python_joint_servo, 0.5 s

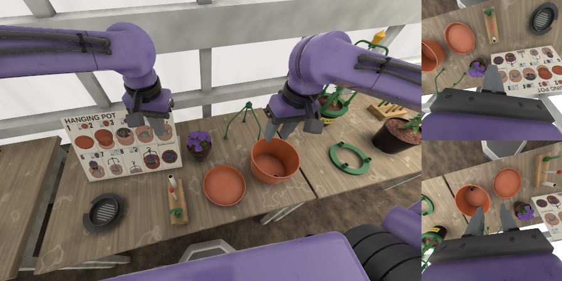R joints 138 69 64 127 -26 -114 93, 374 -236 376, -1 5 -100, -2 100 5, 36. L joints 150 19 47 104 -13 -83 58, 439 73 385, 1 1 -100, 32 95 1, 0. Torso joints 756. Base. Head -10 54. Camera 122 -12 743, 58 -10 -81, -17 -99 0
right.servo_j([2.417, 1.198, 1.109, 2.223, -0.448, -1.995, 1.615])
right.gripper.move(0.036)
left.servo_j([2.613, 0.329, 0.822, 1.822, -0.226, -1.454, 1.020])
left.gripper.move(0.000)
torso.move(0.756)
base.move(0.000, 0.000, 0.000)
head.move(-0.173, 0.942)

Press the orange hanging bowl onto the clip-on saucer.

right.servo_j([2.239, 1.445, 0.992, 2.152, -0.791, -1.886, 1.243])
left.servo_j([2.470, 0.107, 0.953, 1.935, -0.418, -1.155, 0.988])
